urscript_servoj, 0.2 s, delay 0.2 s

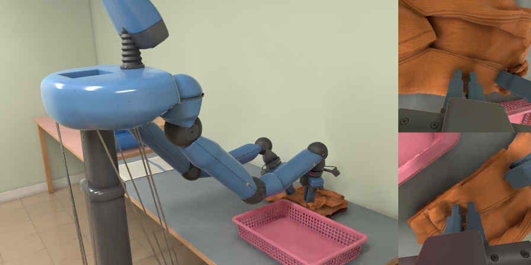R joints 3 37 73 14 -107 -156, 651 -190 63, 6 23 -97, 37 90 24, 11. L joints -22 35 74 18 -83 32, 646 -92 66, 26 -44 -86, 6 -88 47, 11. Torso joints 606. Base. Camera -490 -1222 759, 51 82 -25, 84 -54 -6
servoj([0.0472, 0.6490, 1.2751, 0.2501, -1.8654, -2.7222]) # right
rq_move(226) # right
servoj([-0.3913, 0.6046, 1.2850, 0.3159, -1.4487, 0.5501]) # left
rq_move(226) # left
set_torso([0.606])
set_base([0.000, 0.000, 0.0000])

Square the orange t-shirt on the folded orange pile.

servoj([0.0446, 0.6471, 1.2739, 0.2477, -1.8612, -2.7199]) # right
rq_move(227) # right
servoj([-0.3910, 0.6059, 1.2765, 0.3156, -1.4436, 0.5478]) # left
set_base([0.000, 0.000, -0.0004])
